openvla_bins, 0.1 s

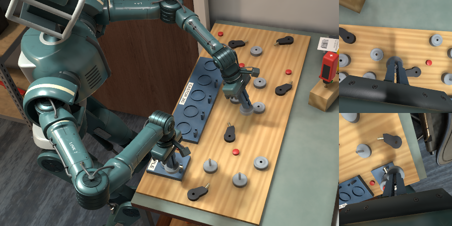R 5 163 1541, 13 65 75, -51 69 -51, 7. L 275 -33 1682, 44 71 55, -51 70 -50, 7. Base. Camera 1390, -12 -65 -75

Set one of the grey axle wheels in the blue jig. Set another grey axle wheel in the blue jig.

134 109 139 128 128 128 1 116 114 140 128 128 128 1 128 128 128
